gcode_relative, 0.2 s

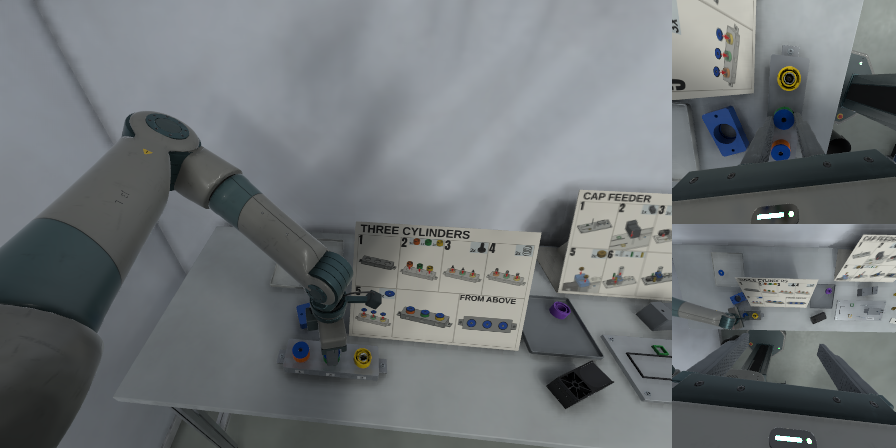R 486 -191 705, 0 0 -100, 0 -100 0, 128. L 418 93 58, -2 -1 -100, -93 -36 2, 38. Base. Camera 134 17 701, 73 16 -66, 22 -98 0

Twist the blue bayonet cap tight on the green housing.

T2 G91 G1 X0.0 Y0.0 Z0.0 A0.0 B-0.1 C-2.0 S25.7
